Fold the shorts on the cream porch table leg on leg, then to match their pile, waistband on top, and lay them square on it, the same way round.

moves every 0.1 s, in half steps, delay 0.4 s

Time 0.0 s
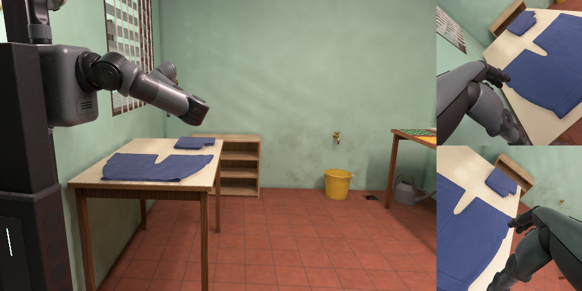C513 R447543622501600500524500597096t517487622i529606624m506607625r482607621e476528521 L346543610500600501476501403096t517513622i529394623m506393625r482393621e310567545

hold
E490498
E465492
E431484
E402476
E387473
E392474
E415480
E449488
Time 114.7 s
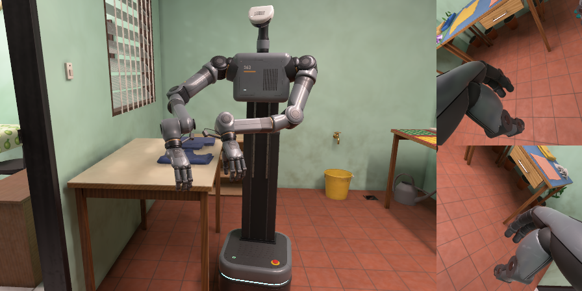C513 R469599527497600507543507410052t517512623i527581625m506581624r484581621e452526630 L515595548497600506457493590051t517487624i527419624m506419624r484418621e587547611

R496500500 B498500514
L498498501
B495500501
B485500499
R499498504 B471500499
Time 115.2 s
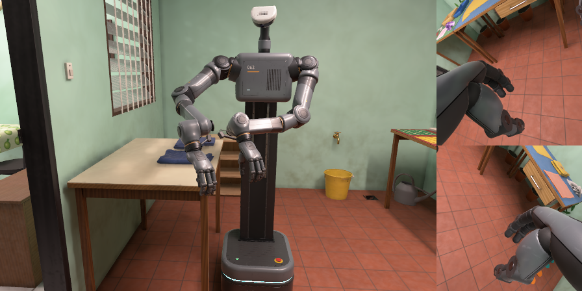C513 R485599520496600506552507415052t517512623i527581625m506581624r484581621e458526621 L529595546496600506448493585051t517487624i527419624m506419624r484418621e594547615

B459500500
B449500501
B442500501
B438500501
B437500501
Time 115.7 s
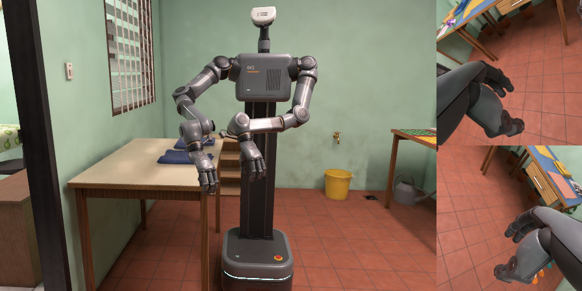C513 R486600533496600507552508415052t517512623i527581625m506581624r484581621e459526632 L530596559496600506448493585051t517487624i527419624m506419624r484418621e594547626

B439500501
B444500500
B452500500
B462500500
B473500500
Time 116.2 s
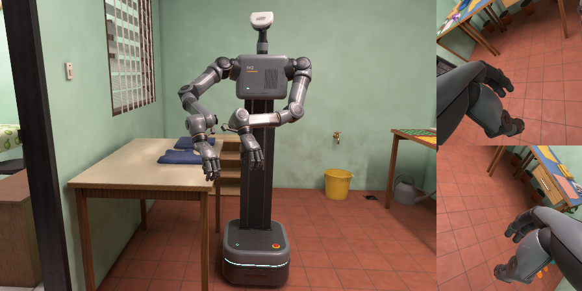C513 R489599564496600506552507415052t517512623i527581625m506581624r484581621e462526665 L533595590496600506448493585051t517487624i527419624m506419624r484418621e597547659

B486500500
B495500496
B496500486
B492500472
R496498506500502500500 L495498504500502500500 B487500457
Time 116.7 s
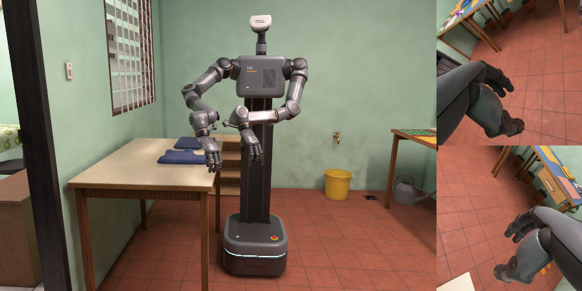C513 R491598583496600506552507415052t517512623i527581625m506581624r484581621e463526683 L534595609496600505448494585051t517487624i527419624m506419624r484418621e599547678

B482501446
B479501436
R497498504 B477501431
L500500500 B476501428
B475502425
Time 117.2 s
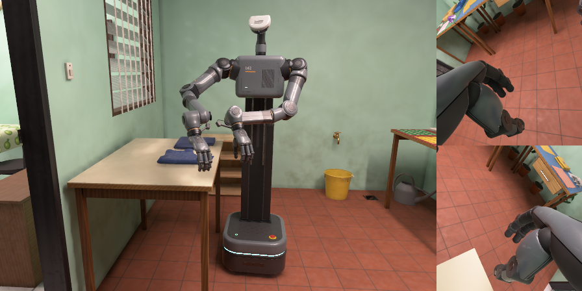C513 R469599601497600507539508408052t517512623i527581625m506581624r484581621e458526700 L516595620497600507461493592051t517487624i527419624m506419624r484418621e592547679

B474502424
B475502427
B477501433
B480501441
B483501450
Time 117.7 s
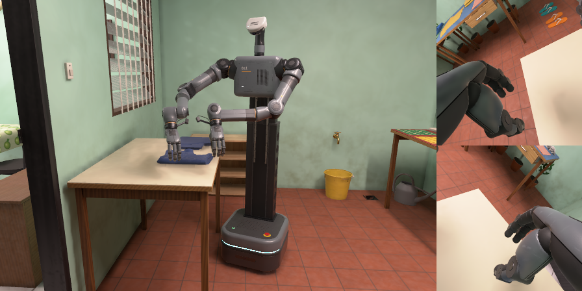C513 R436599646499600507512508401052t517512623i527581625m506581624r484581621e452526744 L487595652499600507487493599051t517487624i527419624m506419624r484418621e576547688

R502500494 L504502495 B487501462
B492500475
R501500496 L501500496 B496500488
R502502494 L502500494
hold
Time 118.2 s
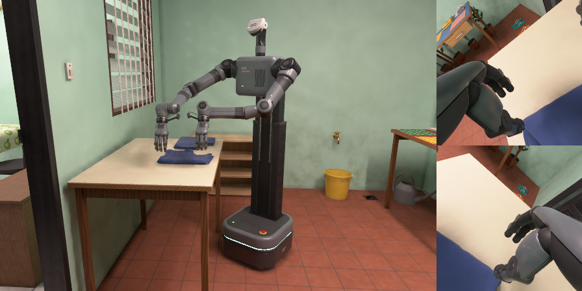C513 R422599680501600507494507400052t517512623i527581625m506581624r484581621e457526778 L473595677500600507505493600051t517487624i527419624m506419624r484418621e566547697

hold
hold
hold
R500502500 L499502502
R500506500 L498506499e498496492
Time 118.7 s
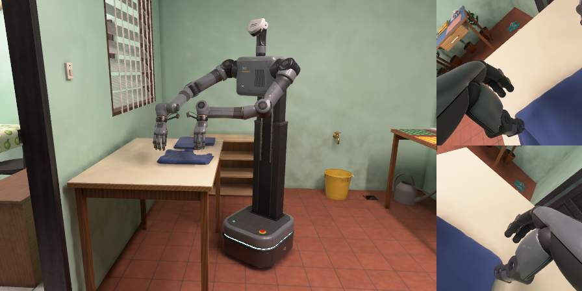C513 R421599683501600507492507401052t517512623i527581625m506581624r484581621e458526781 L472595679500600507507493599051t517487624i527419624m506419624r484418621e565547698

R501512498 L498512499e497494486
R502516501 L498516499e496492488
R502520501 L496522499e495490489
R501526503 L496526499e492488487
R501532503 L496530499e492488487
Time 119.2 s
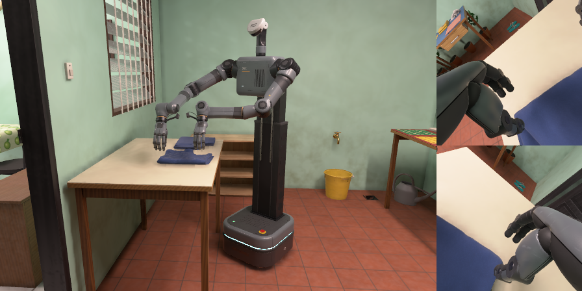C513 R421600683501600507492507401052t517512623i527581625m506581624r484581621e458526781 L472597679500600507507493599051t517487624i527419624m506419624r484418621e565547696

R500532500 L496534499e491488489
R501534498 L496536499500502500500e490488490
R500534500499502502500 L498536499e491488492
R500534500 L500534500e490488493
R499532502 L500534500e491488496
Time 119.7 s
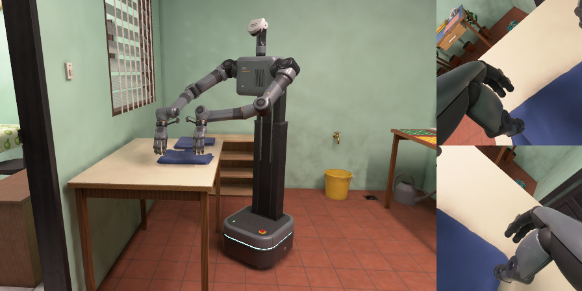C513 R421607683501600507492507401052t517512623i527581625m506581624r484581621e460529778 L470604679501600507508493599051t517487624i527419624m506419624r484418621e563543693

R501530498 L500532500e489488498
R500528500 L500530500e491490499
R503522499 L500522500e490492500
R500518500 L502518501e493494503
R500512500 L499512502e494494501
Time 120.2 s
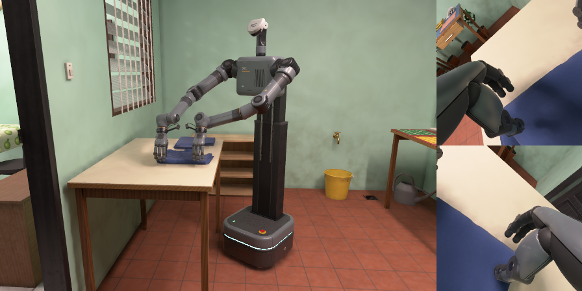C513 R421617683501600507491507401052t517512623i527581625m506581624r484581621e463532774 L470615679501600507508493599051t517487624i527419624m506419624r484418621e560540692

R500508500t500500501 L500508500e495494497
L500504500
hold
Lt499501500
Rt499501500
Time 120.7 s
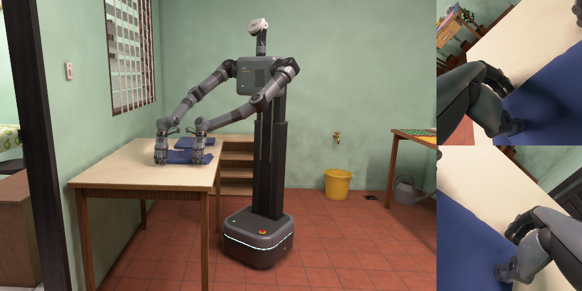C513 R421620683500600507491507401053t517512623i527581625m506581624r484581621e465533771 L470618679501600507508493599051t517487624i527419624m506419624r484418621e557538692

Rt499502500i500498500m500498500r500498500 Lt499498500i500502500m500502500r500502500
R502508504501500498500t500505500i500495500m500495500r500495500 L499504502503500499500t500495500i500505500m500505500r500505500
R501510506503500499500 L501506503504500501500e498496496
R500510507504500501500i500495500m500495500r500495500 L501506503504500501500t500496500i500505500m500505500r500505500e497492493
R502510508503500499500t500505500i500495500m500495500r500495500 L501504503503500499500t500496500i500504500m500505500r500505500e497492493
R502510508501500498500i500495500m500495500r500495500 L499504504i500504500r500506500e496494495
Rt500505500i500495500m500495500r500495500 L499504504t500496500i500504500m500505500r501506500e496494495
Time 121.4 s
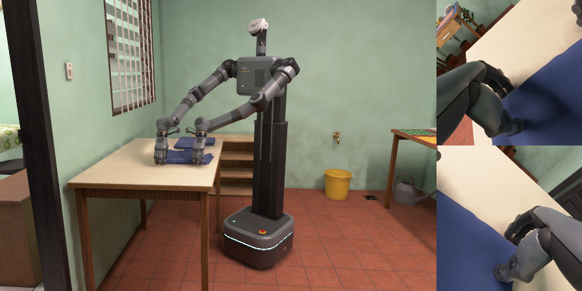C513 R421621684500600508491508401047t517513624i526577625m506577624r485578621e465533770 L470619679500600509508491599045t517484624i526423624m506422624r485422621e557538692

R502510508t500505500i500495500m500495500r500495500 L499504504t500496500i500504500m500504500r501506500e496494495
R500510510t500505500i500495500m500495500r500495500 L499504504t500496500i500504500m500505500r501506500e495494497
R500510510t500505500i500495500m500495500r500495500 L500504507t500496500i500504500m500505500r501506500
R500510510t501506500i500495500m500495500r500495500 L500504507t500495500i500504500m500505500r501506500
R499510512t501506500i499494500m500495500r500495500 L500506507t500495500i500505500m500505500r501506499
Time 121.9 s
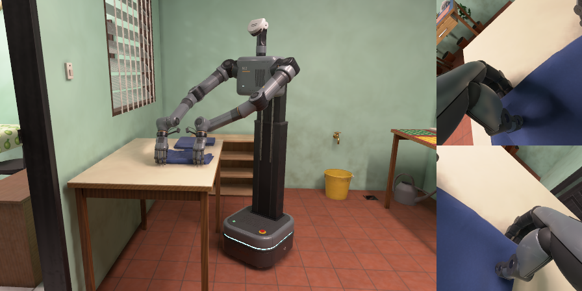C513 R421621685501599510491510401037t517518624i526571625m506571624r485571621e465533771 L470619680501599510508490599036t517480624i526428624m506428624r485429621e556536690

R499510512t501506500i499494500m500495500r500495500 L500506507t500495500i500505500m500505500r501506499
R500510510t500507500i499493500m500494500r500494500 L502506508t500494500i500505500m500505500r501506500
R500512510t500507500i499493500m500494500r501494500 L500506510t500494500i499506500m500506500
R499512512t501504499i499492499m500494499r501494500 L500506507t500494500i499506500m500506500r500505500
R498512513t501502499i499490499m500493499r501494499 L500506507t500493499i499507499m500506499r501506500e496494499
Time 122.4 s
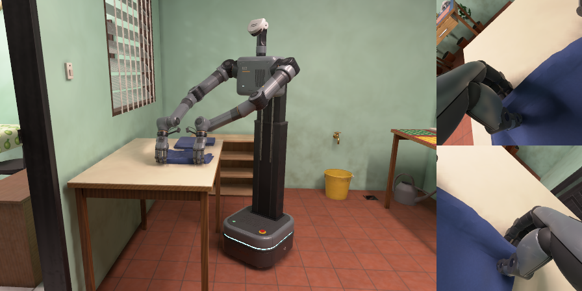C513 R422620686501599510491510401026t516523624i525565625m506565625r486565621e464533773 L470619681500600510508490599027t517477624i525432625m506434625r486438621e556535690

R499512512i499490498m500493499r501494499 L500506507t500495499i499508499m500507499r501506500e495490497
R499512512i499491499r501494499 L500506507t500498499i499509499m500507499r501506500e495492497
Ri499491498m500494499r500495500 L501508506r501507499
Ri500497499m500494499r500495500 Li500502499m500507499
Rm500494499r500495500 Lm500507499
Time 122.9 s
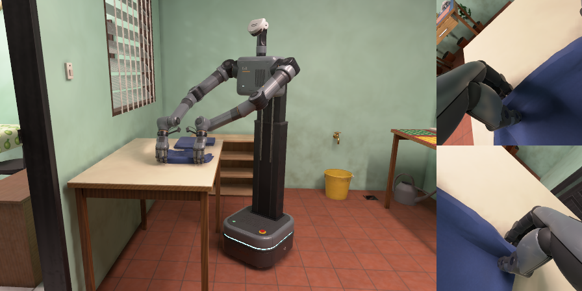C513 R422620687501600510491510401015t517526624i524558626m506558625r487557621e464533775 L470619683500600510509490599018t517473624i525437626m506439625r487445622e555534689

Rm500494499r500495500 Lm500507499
Rt500508499i499493498m500498499 Lt500492498i500506498m500503498r500498500
Rt502522494i499485494m500494496 Lt501478494i499514496m500506496r500498500
Rt504535487i498478490m500490494 Lt503465487i498520492m500510494
Rt505539484i498476489m500488494 Lt504461484i498521491m500512494
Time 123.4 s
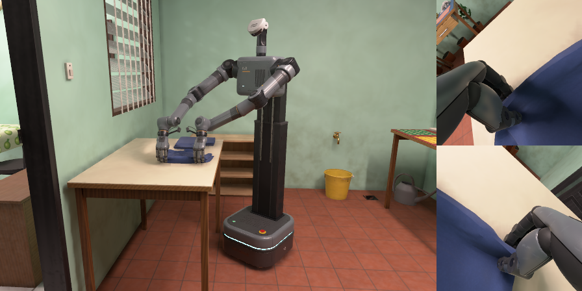C513 R422620688501600510491510401012t517525624i524554625m506552625r487550621e464533776 L470619683501600510508490599016t518475624i525439625m506445626r487452621e555534689

Ri498477489m500489494 Li498519491r500501500
Ri498476489m500488494r501493496 Li498520491m500512494r500502500
Rt505537484i498475488m500486493 Lt505465484m500514494r500503500
R498512503 Li498521491
Rt505539483m500486493 Li498522490m500515493
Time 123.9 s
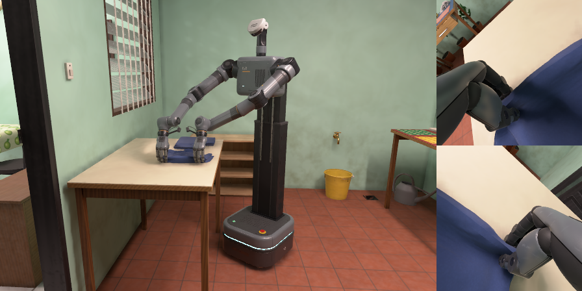C513 R422620688501600510491510401005t517530623i524551625m506551625r487550622e464533776 L470619684501600510509490599006t517468623i524445624m506446625r487449621e555534689

Rm500486493 Lt505464483
Li498523490m500515493
R497512508
hold
Lt505462483i498523489m500516492
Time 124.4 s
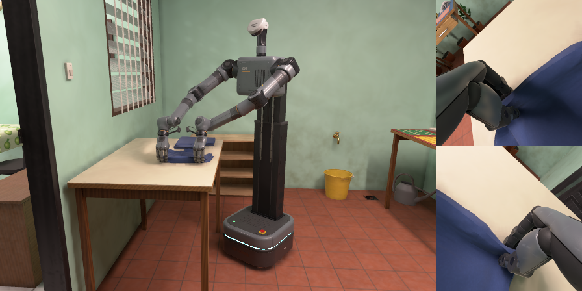C513 R422620688501600510491510401004t517529623i524550625m506550626r487548621e464533776 L470619684500600510509490599005t517468623i524445625m506447626r487451622e555534689

hold
Li498523489
Lt505461482i498524489m500516492
Lm500517492
hold
Li498525488m500517491
Lt505460481
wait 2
R497510505 L501506503
R498506503 L501502506
R499500504 L501496506
R500494507 L501490506
R499486509 L501484506
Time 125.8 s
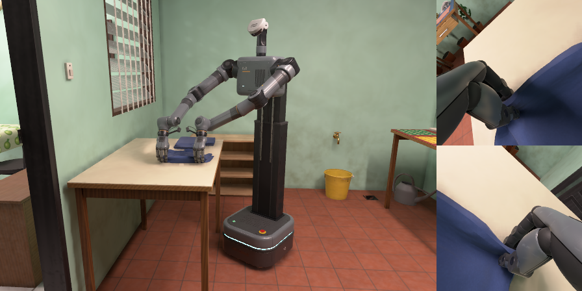C513 R422620688501600510491510401004t517529623i524550625m506550626r487548621e464533776 L470618684500600510508490599005t516468624i524447625m506448627r487451622e555534689

R499478509 L501478506
R500472510 L501472506500502500500
R500470510497502501500 L502470504
R502470511t505540482 L504470505497502501500
R504468512498502499500 L503470509
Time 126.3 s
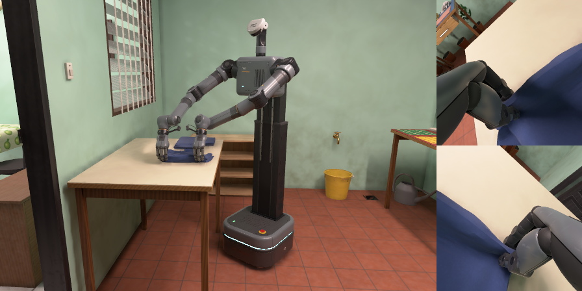C513 R422616689501599510491510401004t517529623i524550625m506549626r487547621e462532780 L470614685501600510509490599005t516469624i524447625m506448627r487451622e556533686

R503470514498502499500 L503470509498502499500
R503472517497504501500 L503470509498502499500e500486486
R503474517 L502474511499504502500
R503476517500502500500 L503476509
R504480512500502500500 L503480509498502499500
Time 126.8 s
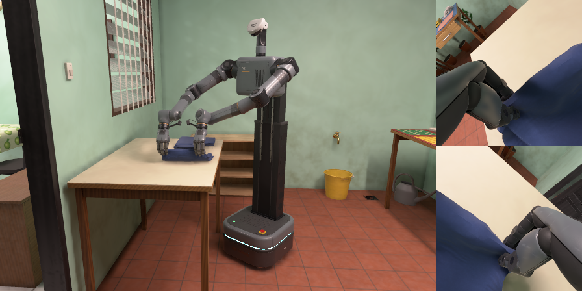C513 R423609692501600508490508401004t517529623i524550625m506549626r487547621e459530788 L471607687501600508510492599005t516468624i524447625m506448627r487451622e557531682

R503484509498502499500 L502484508498502499500
R500490510498502499500 L500490507
R500494507 L501492503500502500500
L502496501
hold
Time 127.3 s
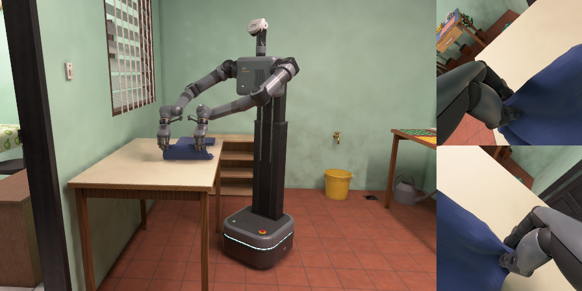C513 R423603696501600507487507401004t517529623i524550625m506549626r487547621e458528795 L471601690501600507513493599004t516468624i524447625m506448627r487451622e557529680

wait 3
R500496500 L502498501
R500488500e498484499 L502488501e500486500
R500474500e498468499 L500474500e500472500
R500458500e498458499 L501460498e500460500
R502448501e499454502 L503448499e501454496
